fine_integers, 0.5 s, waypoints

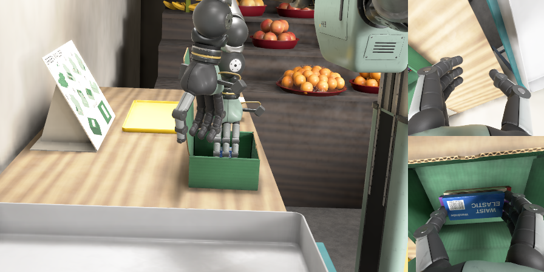R 425 60 838, 0 1 -100, 22 98 1, 104, tips 0 -64 145, 23 57 147, 0 57 146, -23 57 147. L 574 383 980, 13 -1 -99, 72 69 9, 50, tips 0 35 145, 23 -33 146, 0 -33 147, -23 -33 146. Base. Camera 795 1564 1309, -20 -94 -27, -98 19 4
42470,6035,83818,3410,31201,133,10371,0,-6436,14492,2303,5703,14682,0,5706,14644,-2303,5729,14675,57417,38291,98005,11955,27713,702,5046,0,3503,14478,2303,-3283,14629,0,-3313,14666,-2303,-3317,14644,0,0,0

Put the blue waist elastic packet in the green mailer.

42423,5940,83565,3375,31119,5,10823,0,-6664,14541,2303,5962,14665,0,5947,14639,-2303,5994,14666,57527,38253,98009,11963,27729,705,5001,0,3458,14472,2303,-3352,14614,0,-3260,14693,-2303,-3273,14671,-57,41,3
